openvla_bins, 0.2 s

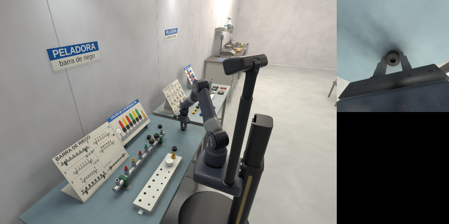R 135 148 1649, 1 88 48, -57 -39 72, 36. Base. Camera 925, -1 -88 -47

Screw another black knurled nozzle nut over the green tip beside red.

128 120 123 128 128 128 65 128 128 128
